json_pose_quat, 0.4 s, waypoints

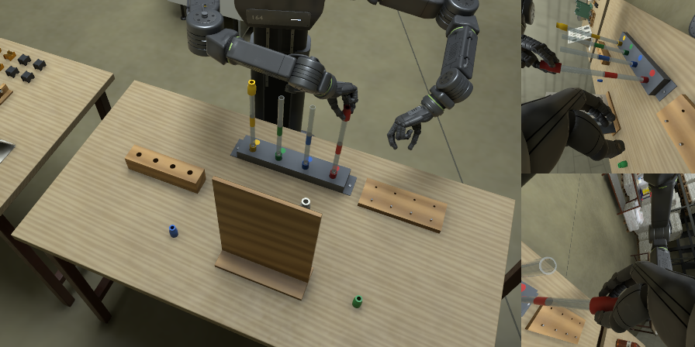R 472 205 322, 27 40 -88, -84 54 -1, 16, tips 11 24 104, 20 52 105, 5 52 105, -9 36 47, -18 35 43. L 494 373 232, 54 -2 -84, 4 100 0, 28, tips 13 -19 105, 20 -60 105, 5 -60 106, -8 -34 56, -18 -33 50. Base. Camera 1362 63 1287, -57 -5 -82, -9 100 0
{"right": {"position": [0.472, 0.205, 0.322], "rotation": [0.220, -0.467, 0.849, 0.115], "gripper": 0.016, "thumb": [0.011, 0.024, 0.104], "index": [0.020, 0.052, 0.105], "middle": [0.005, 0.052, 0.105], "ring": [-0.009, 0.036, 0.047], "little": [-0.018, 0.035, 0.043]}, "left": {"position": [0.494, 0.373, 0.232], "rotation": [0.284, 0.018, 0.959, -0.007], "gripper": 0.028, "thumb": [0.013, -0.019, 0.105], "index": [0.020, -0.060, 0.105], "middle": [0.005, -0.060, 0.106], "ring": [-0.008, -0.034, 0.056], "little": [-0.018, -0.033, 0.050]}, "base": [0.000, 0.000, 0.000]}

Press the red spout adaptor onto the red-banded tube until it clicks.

{"right": {"position": [0.472, 0.204, 0.309], "gripper": 0.001, "thumb": [0.014, 0.045, 0.097], "index": [0.019, 0.043, 0.102], "middle": [0.005, 0.042, 0.101], "ring": [-0.009, 0.035, 0.047], "little": [-0.018, 0.036, 0.043]}, "left": {"position": [0.495, 0.373, 0.232], "ring": [-0.008, -0.034, 0.055], "little": [-0.018, -0.032, 0.049]}}
